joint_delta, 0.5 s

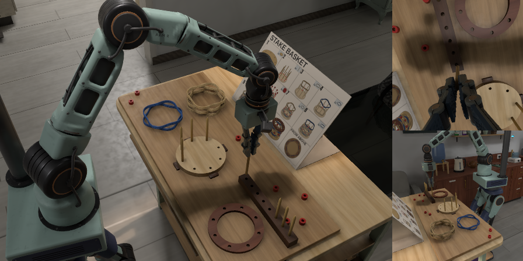R joints -27 33 -28 95 18 57 72, 544 62 1015, 0 1 -100, -98 -19 0, 6. Torso joints 398. Base. Camera 164 -657 1874, 21 68 -70, 96 -29 0

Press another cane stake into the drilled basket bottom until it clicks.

R374507504495504498628494
